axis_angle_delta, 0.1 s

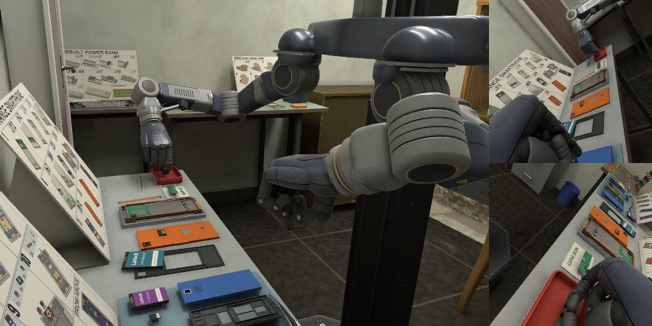R 429 -283 21, -2 3 -100, -7 100 3, 0, tips 18 37 106, 19 54 108, 7 44 65, -10 41 57, -22 42 52. L 367 314 139, 12 -32 -94, -33 88 -34, 0, tips 21 -44 80, 17 -48 124, 6 -44 75, -10 -40 66, -22 -39 60. Base. Camera 611 757 380, -36 -88 -30, -93 36 3

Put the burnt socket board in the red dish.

right position: -0.4 0.0 -1.0; rotation: 0.03 0.05 -1.00 0.5; thumb: 0.0 0.4 -0.2; index: 0.0 -0.3 -0.2; middle: 0.0 0.0 0.0; ring: 0.0 -0.1 0.1; little: 0.0 0.0 0.0
left thumb: 0.0 0.0 0.0; index: 0.0 0.0 0.0; middle: 0.0 0.0 0.0; ring: 0.0 0.1 0.1; little: 0.0 0.1 0.1
base: 0.0 0.0 0.0
